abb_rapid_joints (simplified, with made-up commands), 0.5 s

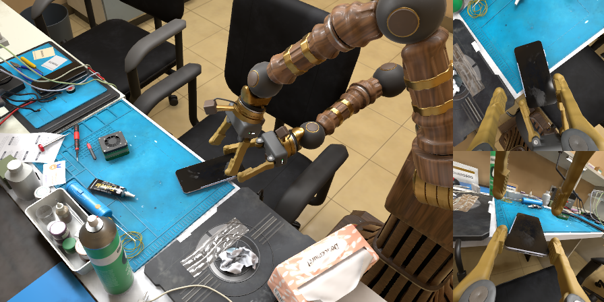R joints 66 -16 86 67 155 -20 -86, 443 361 17, 40 91 -9, 91 -41 0, 75. L joints 154 3 -13 114 143 30 84, 445 403 80, 16 39 -91, 92 -40 -1, 85. Torso joints 189. Camera 26 848 783, 45 -49 -75, -72 -69 2
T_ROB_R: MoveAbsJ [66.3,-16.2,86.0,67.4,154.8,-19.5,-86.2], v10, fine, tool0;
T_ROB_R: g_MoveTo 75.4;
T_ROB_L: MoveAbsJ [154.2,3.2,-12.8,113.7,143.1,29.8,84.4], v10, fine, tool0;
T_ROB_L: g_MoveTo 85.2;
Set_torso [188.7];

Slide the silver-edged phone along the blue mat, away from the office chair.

T_ROB_R: MoveAbsJ [66.2,-16.2,86.0,67.3,154.7,-19.5,-86.1], v10, fine, tool0;
T_ROB_R: g_MoveTo 74.0;
T_ROB_L: MoveAbsJ [151.1,4.0,-11.2,111.4,140.8,29.6,87.6], v40, fine, tool0;
